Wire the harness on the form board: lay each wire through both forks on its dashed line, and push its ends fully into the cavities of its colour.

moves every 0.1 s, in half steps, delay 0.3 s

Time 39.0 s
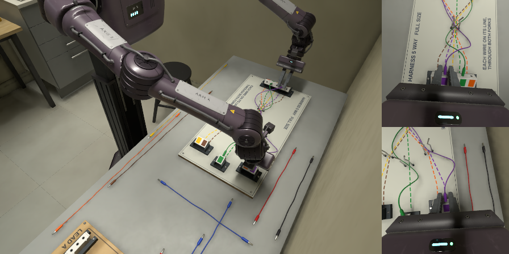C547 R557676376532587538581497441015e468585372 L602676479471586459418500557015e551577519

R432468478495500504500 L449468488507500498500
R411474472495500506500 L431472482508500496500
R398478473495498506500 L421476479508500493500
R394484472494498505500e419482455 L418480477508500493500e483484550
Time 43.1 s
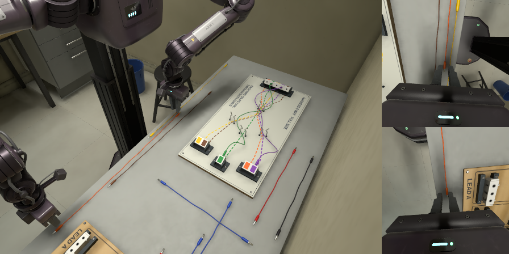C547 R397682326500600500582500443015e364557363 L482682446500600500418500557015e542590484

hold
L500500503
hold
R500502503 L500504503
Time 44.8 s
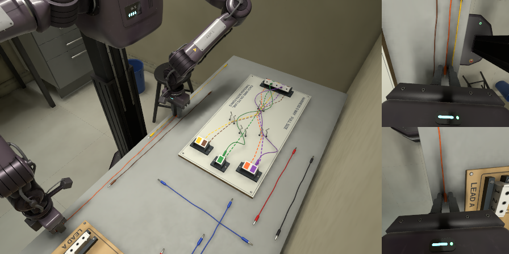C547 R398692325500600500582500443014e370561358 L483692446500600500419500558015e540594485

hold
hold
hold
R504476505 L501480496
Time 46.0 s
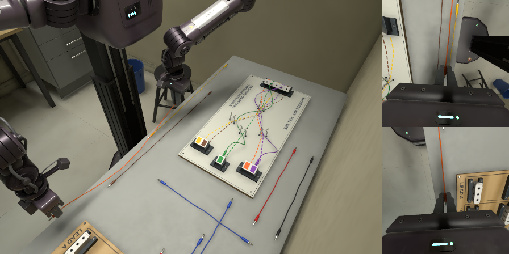C547 R406668328502600499582498443006e360553368 L485668446500600499418500557006e546572481

R573468522501498496500 L544468525497496500500
R582478523499496494500 L550478529497496500500
R589480521499496494500 L554480535497496500500
R597480524500496493500 L560482539497496500500
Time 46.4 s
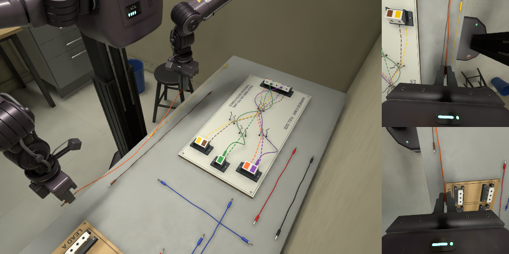C547 R421656332505600500583496445006e361554367 L494656451499600498417500555006e551563493

R603480526499496492500 L565482543499496502500
R606482525499496492500 L567484544498496503500
R607484523500496490500 L570486544496496502500
R607486523500498490500 L570490544497496500500
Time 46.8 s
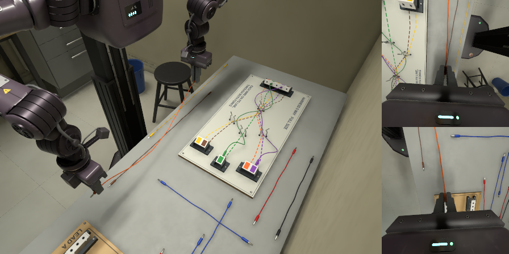C547 R442652337510599500584491447006e369558360 L507652459498600496415500553006e553559515

R607488523499496492500 L570490544497494500500
R607490523499496492500 L571490545497494500500
R607492526499496492500 L571492545497496500500
R606492525499496492500 L568494542497496500500
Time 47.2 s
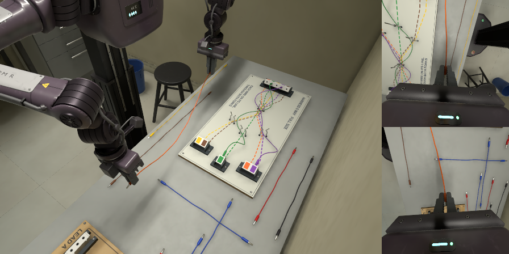C547 R466649342517599500585485450006e383564351 L523649468497600493413500550006e548558539

R601494524499496492500e586514481 L565496540497496500500
R597496524499498492500 L562498538497496500500
R593498521499498492500 L558498535499494502500
R592498523500496493500 L558498535497494500500
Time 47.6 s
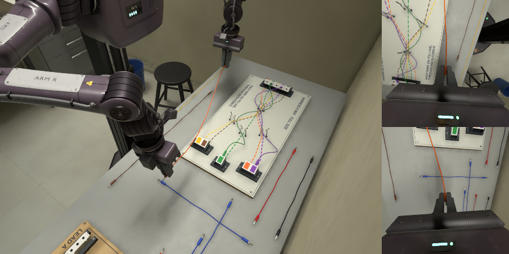C547 R489648347523597500586480452006e401569346 L538648477496600491412501547006e540558554

R597498524500496493500 L560500536497496500500
R602500527499496492500 L562502538497496500500
R602502527499496492500 L563502536497496500500
R602502527499496492500 L564502534497496500500
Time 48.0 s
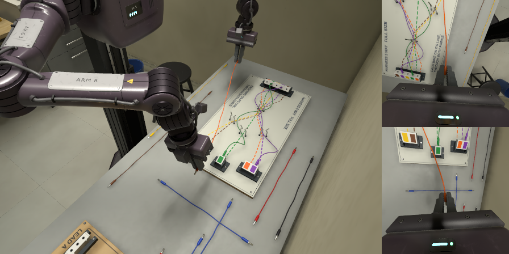C547 R511648352527596501586476454006e419572345 L552648485495599489410501544006e535559561

R600502526499498492500e587504524 L561502535497494500500
R597502524499498492500e583500529 L558504532e505494494
R591502522499496492500 L556502531499496502500
R581502522499496492500 L552500528497496500500
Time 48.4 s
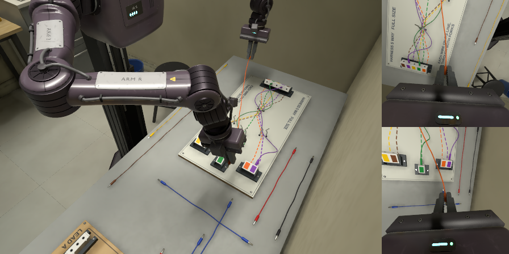C547 R537649358533594501585470457006e438574349 L568649494495599486408500540006e533560563

R572502520500498493500 L543502526497496500500
R560500516499498494500 L536502522
R548500513499498494500 L530500517500498500500
R532500506 L519500511500498500500
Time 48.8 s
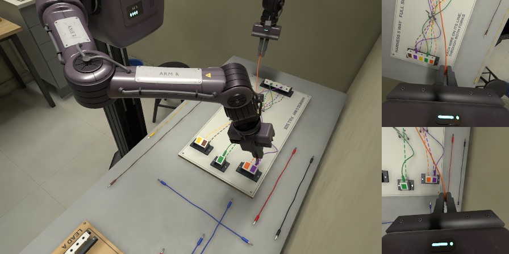C547 R553650363538593502585466459006e453575356 L578650500494599484407500538006e534559562

R519500504 L508498506
R508498503 L502498501
hold
L497498500
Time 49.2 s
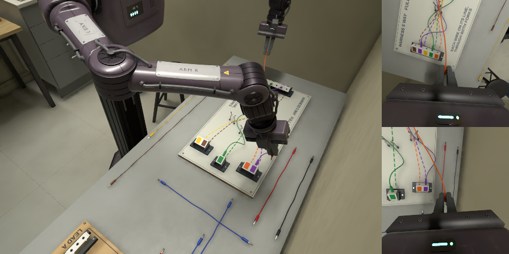C547 R562650365540592502584464460006e460575361 L584651503494598484407500537006e535559561

hold
hold
hold
R494498498 L496498499
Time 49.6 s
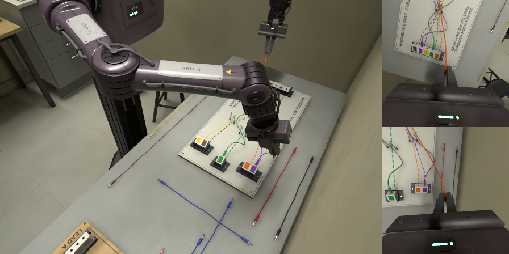C547 R563650365540592501584464460006e461575362 L584651503494599484407500537006e535559561

R491500499 L494498498
hold
L496496499
hold
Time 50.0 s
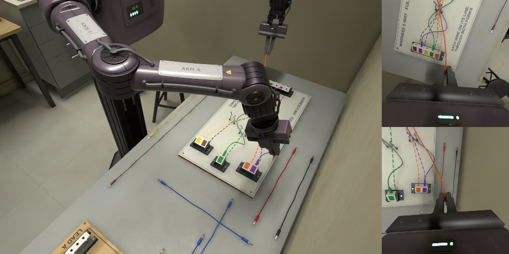C547 R562650365540592501584464460006e460575361 L584651502494599484407500537006e535559561

hold
R496520499 L497520500
R496544499 L497544500
R497568500 L498566499
R500576500 L498576496
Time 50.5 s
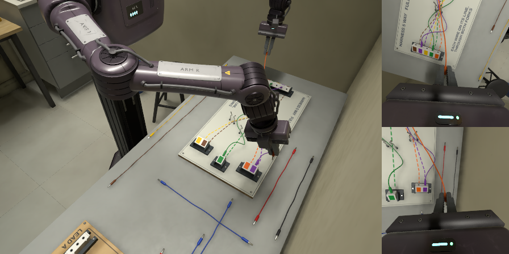C547 R562651365540592501584464460006e460576362 L584651502494599484407500537006e536560561

R496562502 L497562498497500500500
R494536505503500500500 L496536495496502502500
R488514523515502503500 L494514481490506503500
R482504541527506507500 L493502462482512507500e520500475
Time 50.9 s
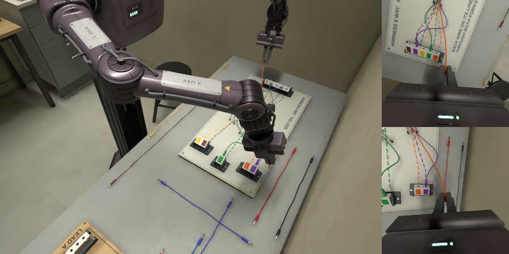C547 R562666365539592502584465460006e462582365 L584666502493598484407499537006e539563557

R481500550533508509500 L493496452479516512500
R481500553535506510500 L497494450477516511500
R481498556536506512500 L494496451476518512500
R481496556536508512500 L493496452476518512500
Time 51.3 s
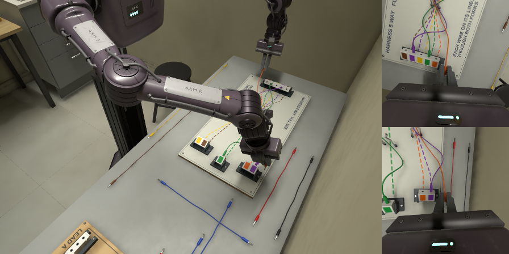C547 R560669371537592513584473453006e463585367 L583670497487596475410499543006e541563553

R484496545529506508500 L494498461481514509500
R485502531520504507500 L496500472488508506500
R487516515512502504500 L495514489492504504500
R489528502 L500528500497502500500
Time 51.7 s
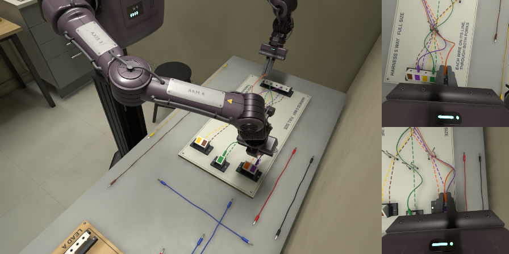C547 R557669384530588537582496444006e465587370 L583669485474588461417500555006e545565547

R490532493 L502532507
R492526494 L502528507
R492514497 L499516504
hold
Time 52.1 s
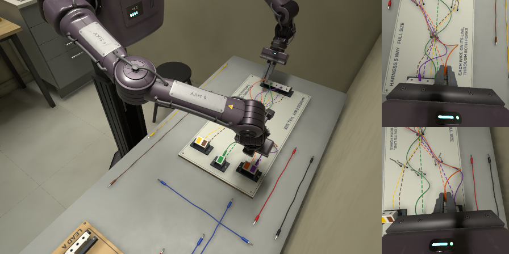C547 R556674385529586542582500443006e467589373 L583674484471586459418500557006e546568543

hold
L497496500
hold
R494498501
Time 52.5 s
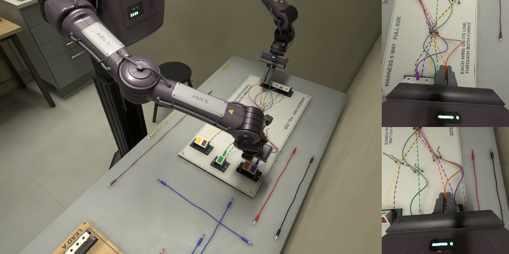C547 R555677384529586541582500443006e467589374 L583677485471587459418500557006e547569542

R493500500 L499500502
R491500499 L499500504
R488502496 L502502507
R485504494 L505504511
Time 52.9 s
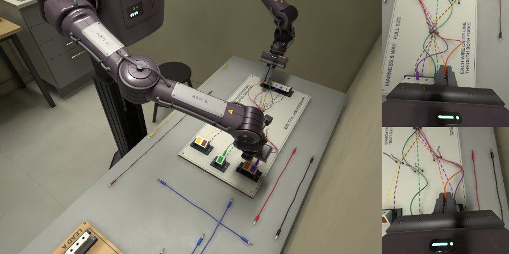C547 R555677384529586541582500443006e468589374 L584677485472587459418500557006e547570542

R486504492 L505504511
R487504491 L503504510
R490502493 L501502506
L499502504
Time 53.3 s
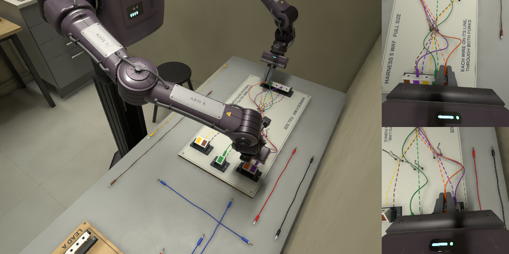C547 R554679382529586541582500443006e466590373 L585678487471587459418500557006e547570541

hold
hold
R491502496 L501502506
R489504492 L503504510
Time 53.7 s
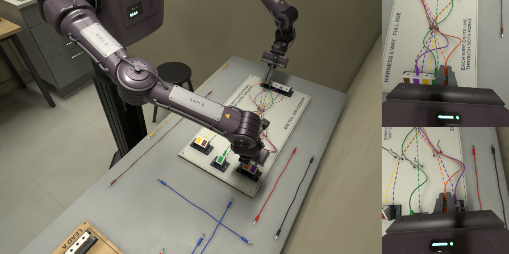C547 R553679382529586542582500443006e467590374 L585678488471586458418500557006e547571541

R487508488 L506508512
R485510484 L510510517
R483512483 L510512520
R483512483 L510512517
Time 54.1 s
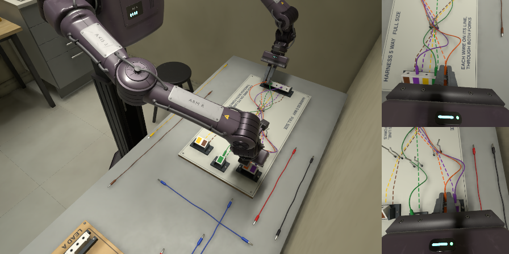C547 R552679381529586542582500443006e466590373 L586679488471586458418500557006e547571540

L508510516
hold
R488508489 L506508512
R492504494 L502504507
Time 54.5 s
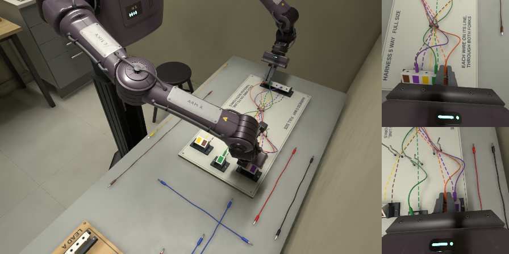C547 R552680380530585543582499443006e467590374 L587679489470585457418500558006e548572539

R494500498 L498500503
R496498502 L496498499
R498496503
L497496498
hold
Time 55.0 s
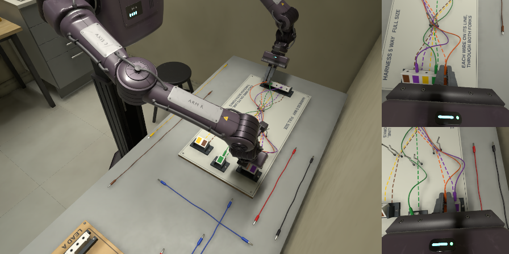C547 R552680380529586542582500443006e466590373 L587680489471586458418500557006e547571540

L497496498500500500500
R496496502498500499510 L497496498500500500510
R496496502498500499509 L497496498500500500508
hold
hold
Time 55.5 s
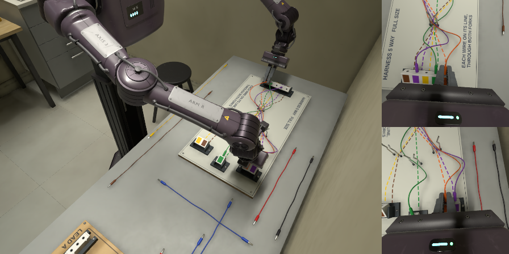C547 R552680380528587541582500443006e466590373 L587680489471587459418500557006e547571540

hold
R495498504
R495494504 L496496502
R493476500 L498476503
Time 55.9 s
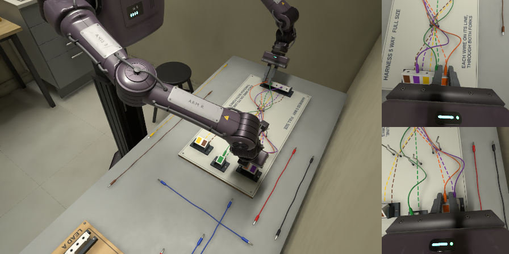C547 R552680380529587541582500443015e466590373 L587679489471586459418500557014e547571540

R489454495 L500454507
R479446492 L495446506
R465450490499500502500e468482462 L486450502501500498500
R440460491495500504500e447486451 L468460496505500496500
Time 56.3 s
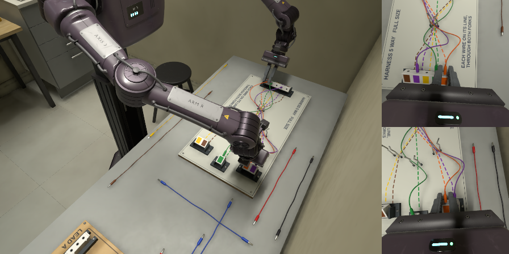C547 R552676380529587540582500443015e463589369 L587676489471586459418500557014e547569542

R414468492494500505500 L452468495509500494500
R397476489492500507500 L440474494510502493500
R393480491490500507500 L436480493510502493500
R393488491490500507500 L438490494510500493500
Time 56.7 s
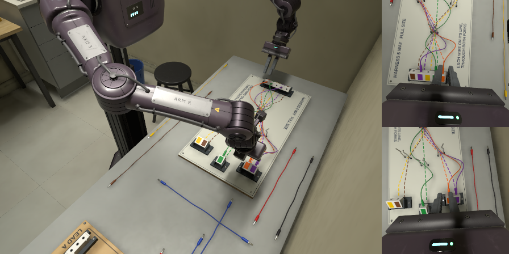C547 R543667378527589538582500443015e449587358 L583667490473588461418500557014e543564550

R395498490491500509500 L439496495510500493500
R397502489491500509500 L440500494510502493500e491492513
R395502488489500509500 L439502492510502493500
R393504487489500509500 L439502492510500493500
